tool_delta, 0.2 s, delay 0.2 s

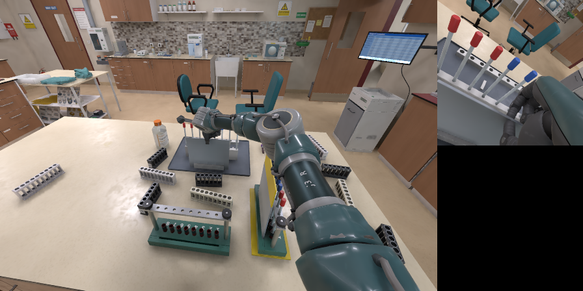R -45 480 701, 1 99 10, 21 -10 97, 0, tips 17 37 106, 19 51 108, 6 43 68, -10 40 61, -21 40 55. Base. Head -29 35. Camera 657, 0 58 81, 100 0 0

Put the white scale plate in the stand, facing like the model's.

R501501475t502518488i504483487m500500496r500501496l500501497 B500500500 E501499
